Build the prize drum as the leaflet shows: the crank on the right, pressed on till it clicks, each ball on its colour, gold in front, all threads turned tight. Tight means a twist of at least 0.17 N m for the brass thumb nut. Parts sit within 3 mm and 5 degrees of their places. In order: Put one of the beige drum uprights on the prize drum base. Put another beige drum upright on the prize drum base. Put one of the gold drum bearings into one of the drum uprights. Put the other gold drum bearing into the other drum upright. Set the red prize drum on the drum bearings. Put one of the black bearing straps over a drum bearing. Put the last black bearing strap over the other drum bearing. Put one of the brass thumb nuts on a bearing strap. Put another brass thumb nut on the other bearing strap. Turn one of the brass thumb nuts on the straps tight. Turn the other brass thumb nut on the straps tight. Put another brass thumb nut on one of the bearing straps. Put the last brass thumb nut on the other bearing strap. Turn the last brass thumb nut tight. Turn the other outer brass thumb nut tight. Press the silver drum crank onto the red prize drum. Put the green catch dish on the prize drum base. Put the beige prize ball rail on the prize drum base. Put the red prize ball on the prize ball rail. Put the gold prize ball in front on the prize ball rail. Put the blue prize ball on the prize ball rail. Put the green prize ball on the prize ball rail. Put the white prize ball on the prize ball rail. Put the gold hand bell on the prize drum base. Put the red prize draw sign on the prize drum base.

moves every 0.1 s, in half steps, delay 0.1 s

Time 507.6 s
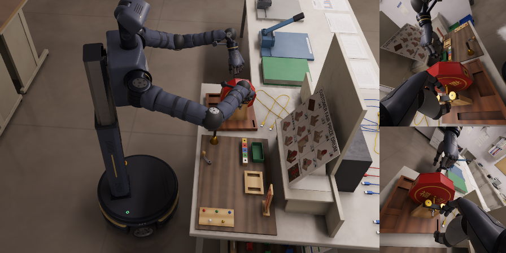C546 R570826612500600500536500593042t515521624i524577626m506579625r490541566l478539560e523764521 L563822670499600500463500593017t515476624i515431625m506456574r490460565l479461559e483795707

R473514455498464501500t500501500i500497500m500495500e486510473
R472516453499464503500t501511498i499494499m500496499r500500499l501500499e483510472
R469518452501462502500t500501500i500499500m500497500r500499500l501500500e484512474
R468522448500462500500t501511498i500494499m500494499r500500499l500500499e481518473
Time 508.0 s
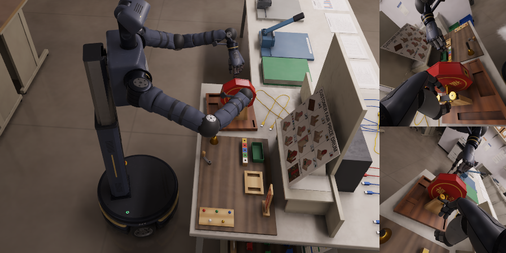C546 R564829601500600499508501600031t515524624i523569626m506571625r490541566l479539559e519767514 L563822670499600500463500593017t515476624i515431625m506456574r490460565l479461559e483794707

R467522446500462500500t499496501i501502500m500501501r500500501l500500501e482516475
R465526445498462501500
R465526445500464500500
R463528447501464502500
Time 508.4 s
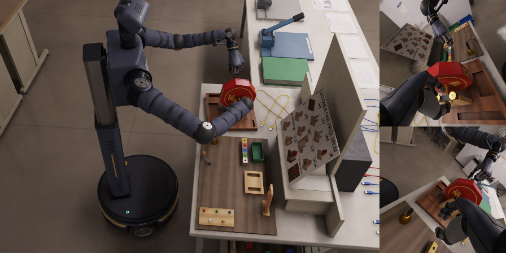C546 R557834589500600499479501598027t515526624i524568625m506569625r490540566l479539560e515770508 L563822670499600500463500593017t515476624i515431625m506456574r490460565l479461559e483795707

R463528447499464503500
R465526445498464501500
R463528446500462500500
R463530446500462500500
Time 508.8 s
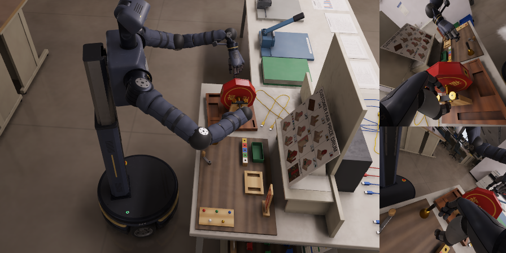C546 R549840577500600499453501588031t515524624i524569625m506570626r490540566l479539560e511773503 L563822670499600500463500593017t515476624i515431625m506456574r490460565l479461559e483795707

R461534446498464501500
R459538447498464501500e489502487
R456538446499464503500
R456536446501464502500
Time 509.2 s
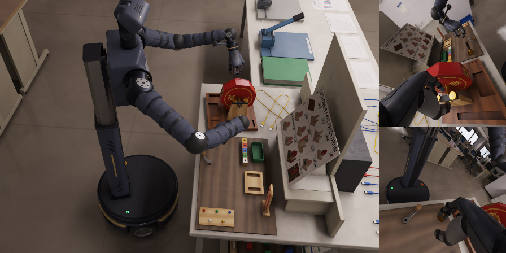C546 R540848565500600499430501571031t515524624i524569625m506570626r490540566l479539560e507774499 L562822670499600500463500593017t515476624i515431625m506456574r490460565l479461559e483795707

R458538450500464500500
R464534454498468501500
R472524465498476501500
R481516477500484500500
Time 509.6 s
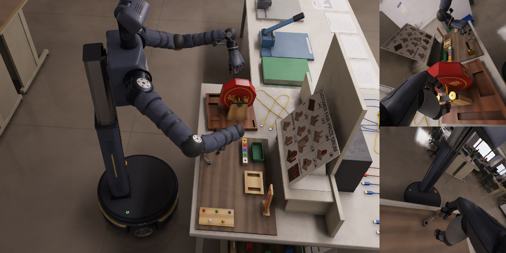C546 R530856553500600499413500548031t515524624i524569625m506570626r490540566l479539560e503776495 L562822670499600500463500593017t515476624i515431625m506456574r490460565l479461559e483795707

R490508491
R497502497
R500500500
hold
hold
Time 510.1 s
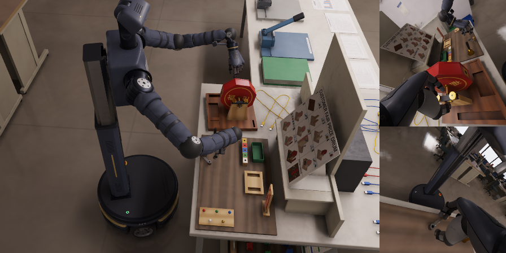C546 R529858551500600500410500544031t515524624i524569625m506570626r490540566l479539560e502776494 L563822670499600500463500593017t515476624i515431625m506456574r490460565l479461559e483795707

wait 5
R500510500
R500522500
R497536499
R497546499
